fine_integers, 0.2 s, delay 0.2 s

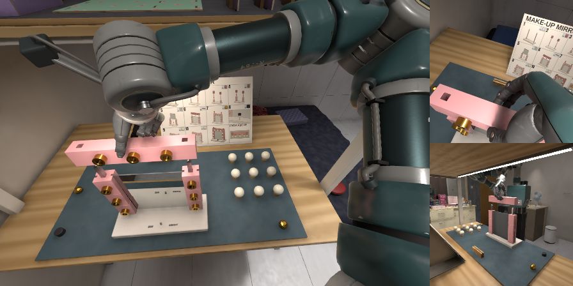R 434 78 332, -4 46 -89, 96 -23 -16, 29, tips 15 23 124, 24 66 125, 7 67 125, -10 43 56, -22 42 51. Base. Head -17 45. Camera 131 -26 593, 68 -21 -71, -29 -96 0
43420,7792,33150,-21655,-16428,-3582,2859,1530,2301,12403,2413,6600,12543,676,6720,12493,-987,4281,5568,-2168,4169,5056,0,0,0,-2993,7805

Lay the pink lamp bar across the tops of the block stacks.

43607,7628,30892,-21627,-16531,-3990,1357,1830,5101,11503,2213,5100,12043,582,5247,11886,-995,4317,5518,-2130,4170,5057,3,1,3,-2990,7806
